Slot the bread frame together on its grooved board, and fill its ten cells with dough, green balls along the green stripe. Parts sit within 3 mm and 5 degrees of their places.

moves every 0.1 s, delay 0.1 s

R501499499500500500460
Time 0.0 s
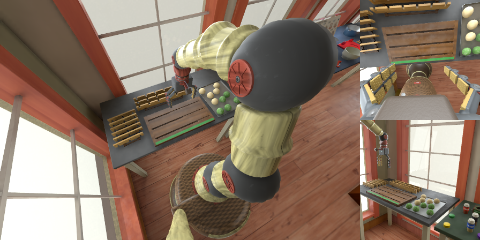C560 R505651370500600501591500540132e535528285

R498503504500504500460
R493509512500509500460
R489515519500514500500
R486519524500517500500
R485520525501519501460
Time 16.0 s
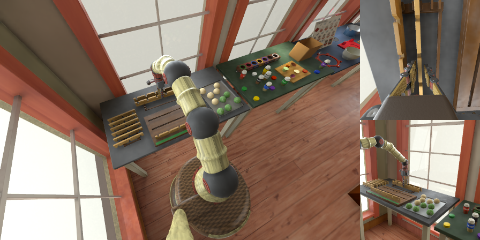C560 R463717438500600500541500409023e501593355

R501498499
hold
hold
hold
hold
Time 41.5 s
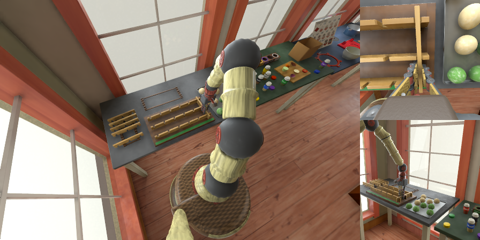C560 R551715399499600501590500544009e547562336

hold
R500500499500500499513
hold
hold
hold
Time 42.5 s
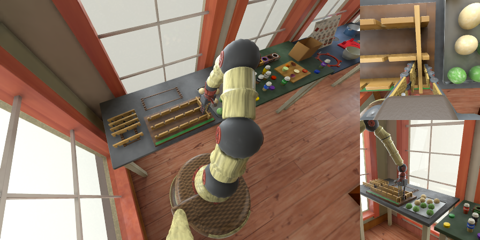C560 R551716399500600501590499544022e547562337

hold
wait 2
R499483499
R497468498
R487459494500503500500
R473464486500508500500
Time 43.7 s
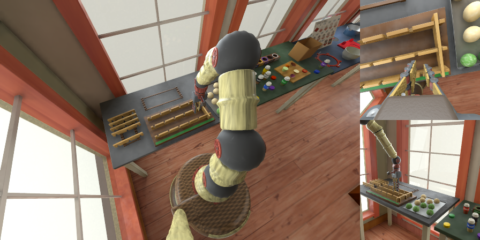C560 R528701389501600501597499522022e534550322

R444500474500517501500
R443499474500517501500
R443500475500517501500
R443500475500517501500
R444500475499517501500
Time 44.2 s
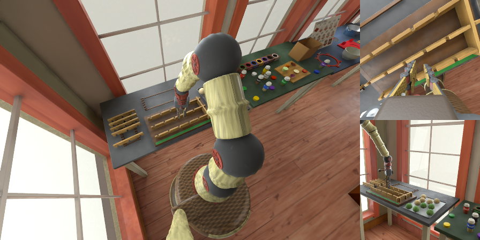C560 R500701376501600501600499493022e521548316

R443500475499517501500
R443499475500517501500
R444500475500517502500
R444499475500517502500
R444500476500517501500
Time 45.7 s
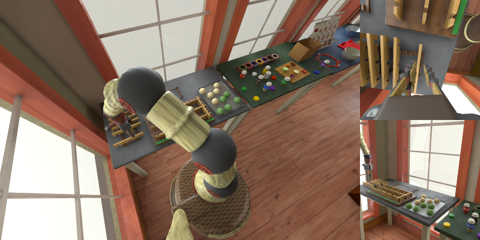C560 R416702339501600501557500418022e479560300

R469499486500509502500
R484499493500505501500
hold
Re493498504
hold
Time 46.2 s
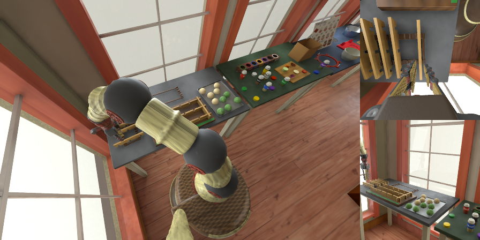C560 R405702334501600501548501412022e475562299

hold
R501498499
hold
hold
R503497500
hold
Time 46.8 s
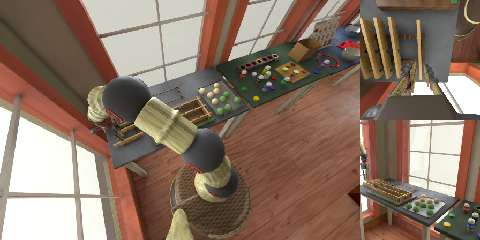C560 R406702334500600501548501412022e474561299

hold
hold
R500510498
R499522498
R500531498
R500530499
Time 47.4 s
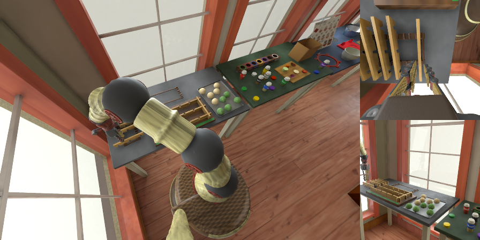C560 R405708334501600501548500412022e471566300

R502526499500500501500
R502521499
R501511500
hold
hold
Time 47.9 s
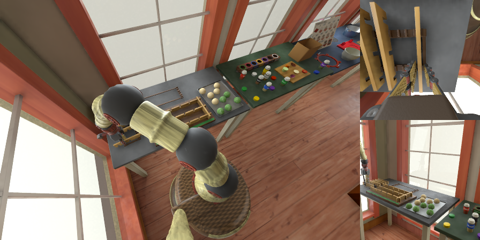C560 R405719334500600501548500412022e468571302

R502498499500500500477
R502498499
hold
hold
hold
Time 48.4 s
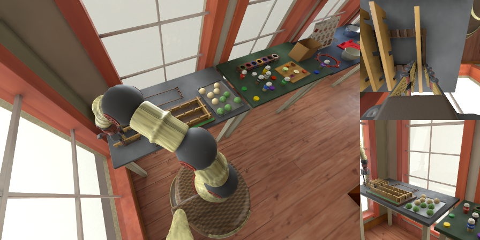C560 R405719334500600501548500412022e468571302

hold
hold
hold
hold
hold
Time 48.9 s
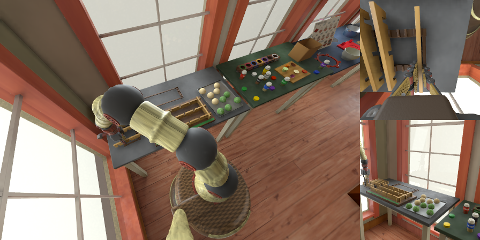C560 R405719334500600501548500412010e468571302

hold
hold
hold
hold
R501484500
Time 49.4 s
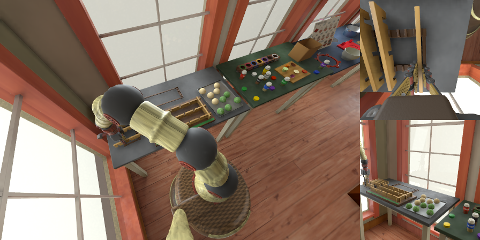C560 R405719334500600501548500412009e468571302

R502468500
R507451503500498501500
R517449505500495500500
R532461512500490500500
R546479518500485499500
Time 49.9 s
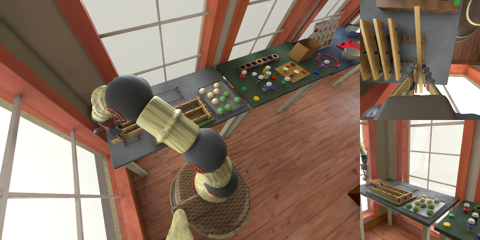C560 R411700337499600501554502416009e479558299

R555494522499482499500
R556497524500481499500
R557499523500481499500
R557499522501481499500
R557500522501481499500
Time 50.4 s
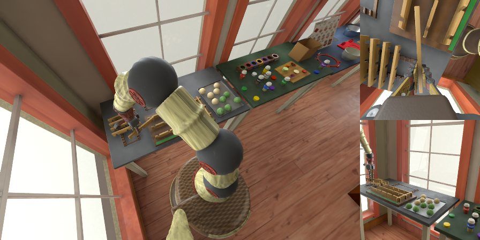C560 R438699348499600500578501437009e493551304

R557499522501481499500
R557500522500481499500
R556499523500481499500
R556500523500481499500
R557500523501481499500
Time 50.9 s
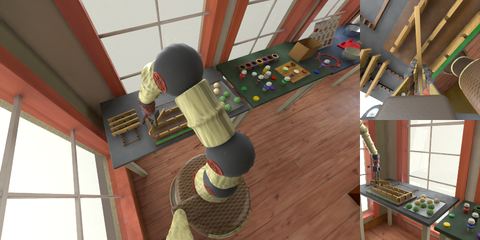C560 R465700360499600500594501465009e506548309

R557500523501481499500
R557499523501481499500
R557499523501481499500
R557500523501482499500
R556500523500482499500
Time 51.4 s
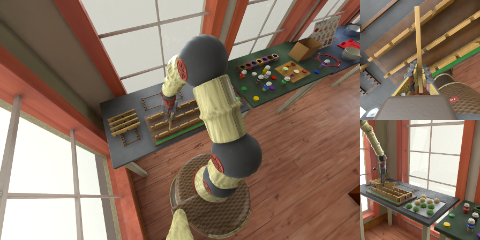C560 R492701371499600500600501497009e519547315

R556500523500481499500
R556499524501481499500
R557500523501481499500
R556500523501481499500
R553500522501482499500
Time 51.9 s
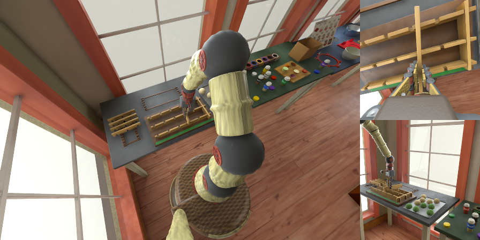C560 R520701383499600500596501529009e532548321

R543499519501486499500
R531499513501490499500
R516499507501494499500
hold
R500498500
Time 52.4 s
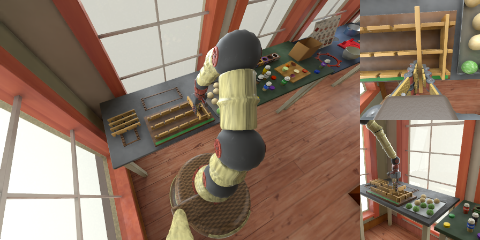C560 R533702389499600501590500544009e537550324

hold
R500498499
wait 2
R499499499
Re497500509
hold
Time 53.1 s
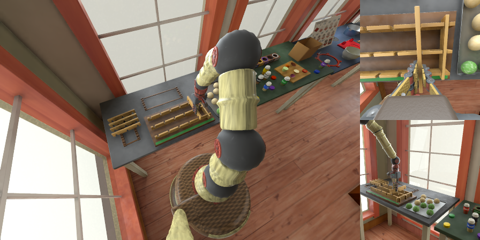C560 R533702389500600501590500544009e537550324

hold
hold
hold
R501504500
R501510502
R501515501
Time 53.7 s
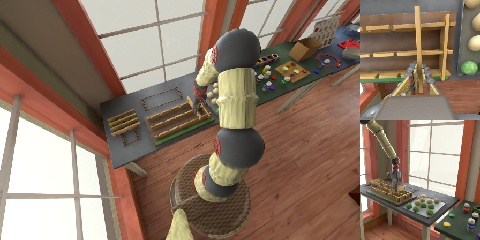C560 R533704390500600501590500544009e537551327

R501515501
R501515499
R500513499
R500512498
R500512498
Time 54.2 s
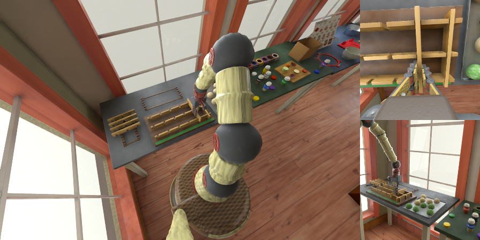C560 R533712390500600501590500544009e537555331

R500510499
R500507499
R500503499
hold
hold
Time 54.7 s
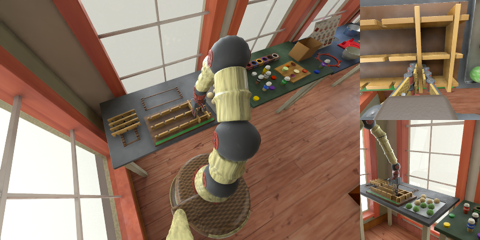C560 R533715390500600501590500544009e537558333

R500499499500500500513
hold
hold
hold
hold
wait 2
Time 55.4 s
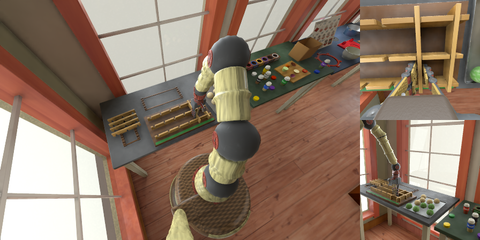C560 R533716390500600501590500544022e537558333

hold
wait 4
R500484499
R498470498500501500500
R488460497500504500500
R474464492499508499500
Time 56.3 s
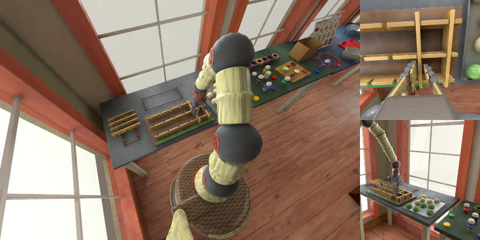C560 R532707389500600501591500542022e536552327

R458477489499513499500
R448490487500516500500
R443499485500518500500
R443500485500519501500
R443500485500519501500
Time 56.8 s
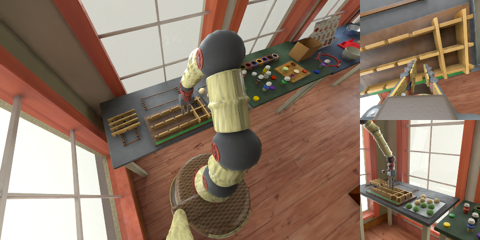C560 R507701383501600501599499517022e525549321

R443500485500519501500
R443499485500518501500
R443500485500518501500
R443500485500519501500
R443500485500519501500
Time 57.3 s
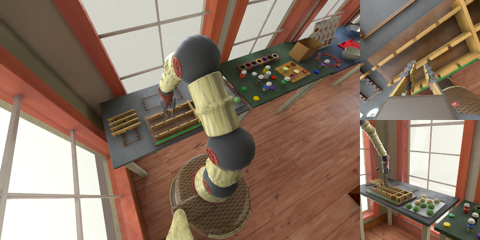C560 R479701376502600501599499485022e511550318

R443499486500519502500
R444500485500519502500
R443500486500519502500
R443500486500518501500
R443500486500518501500
